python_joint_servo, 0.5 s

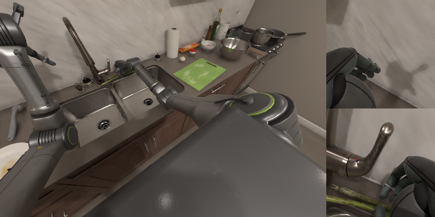R joints 49 13 60 24 -47 8, 937 -195 935, 36 29 -89, 93 0 37, 5, tips 20 39 128, 22 72 129, 7 52 88, -12 48 79, -26 47 71. L joints 63 -1 100 -30 -109 60, 794 142 1224, 55 -17 -81, -55 -81 -21, 114, tips 18 13 147, 25 -124 148, 5 -124 149, -15 -125 145, -33 -123 122. Torso joints 741. Camera 119 -45 1462, 49 -36 -79, -59 -81 0
right.servo_j([0.862, 0.230, 1.040, 0.428, -0.817, 0.142])
right.gripper.move(0.005)
right.move_thumb(0.020, 0.039, 0.128)
right.move_index(0.022, 0.072, 0.129)
right.move_middle(0.007, 0.052, 0.088)
right.move_ring(-0.012, 0.048, 0.079)
right.move_little(-0.026, 0.047, 0.071)
left.servo_j([1.095, -0.025, 1.749, -0.531, -1.904, 1.049])
left.gripper.move(0.114)
left.move_thumb(0.018, 0.013, 0.147)
left.move_index(0.025, -0.124, 0.148)
left.move_middle(0.005, -0.124, 0.149)
left.move_ring(-0.015, -0.125, 0.145)
left.move_little(-0.033, -0.123, 0.122)
torso.move(0.741)

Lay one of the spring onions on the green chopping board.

right.servo_j([0.860, 0.220, 1.006, 0.428, -0.780, 0.128])
right.move_middle(0.007, 0.051, 0.089)
right.move_little(-0.025, 0.047, 0.071)
